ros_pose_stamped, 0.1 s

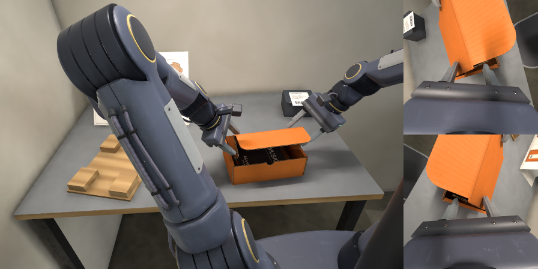R 434 -103 128, 21 54 -82, 80 39 46, 59. L 431 96 128, 23 -53 -81, -81 36 -47, 58. Base. Camera -176 226 596, 82 -5 -58, -10 -99 -6
right_pose: {position: {x: 0.4344, y: -0.1028, z: 0.1280}, orientation: {x: -0.463, y: -0.833, z: -0.300, w: 0.041}}
right_gripper: {position: 0.0586}
left_pose: {position: {x: 0.4313, y: 0.0965, z: 0.1279}, orientation: {x: 0.478, y: -0.824, z: 0.303, w: 0.035}}
left_gripper: {position: 0.0584}
base: {forward: 0.0000, left: 0.0000, turn_left: 0.000}

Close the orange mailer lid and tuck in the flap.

right_pose: {position: {x: 0.4291, y: -0.1106, z: 0.1179}, orientation: {x: -0.485, y: -0.828, z: -0.261, w: 0.107}}
right_gripper: {position: 0.0583}
left_pose: {position: {x: 0.4258, y: 0.1045, z: 0.1169}, orientation: {x: 0.501, y: -0.818, z: 0.261, w: 0.102}}
left_gripper: {position: 0.0578}
base: {forward: 0.0000, left: 0.0001, turn_left: 0.000}
